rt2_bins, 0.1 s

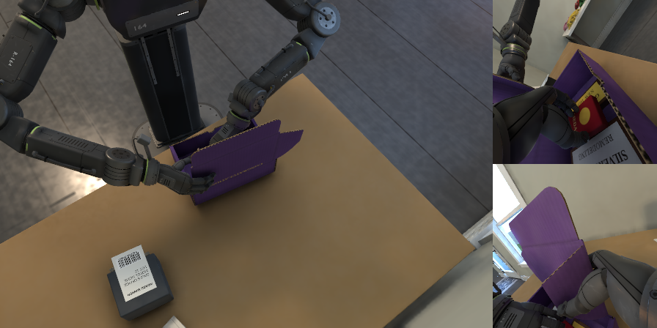R 496 -58 169, -23 86 -45, 97 25 -1, 52, tips 11 3 105, 18 69 105, 3 67 105, -10 65 102, -23 67 92. L 425 21 48, 28 -6 -96, -18 98 -12, 35, tips 13 -15 104, 18 -63 105, 3 -63 105, -11 -64 102, -23 -66 92. Base. Camera 943 -167 1038, -42 21 -88, 44 90 1

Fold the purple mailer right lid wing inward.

0 130 128 128 128 130 123 112 128 129 128 128 127 128 128 127 128 128 127 128 128 127 128 128 128 128 128 128 128 140 128 128 128 128 128 128 128 128 128 128 128 128 128 128 128 128 128 128
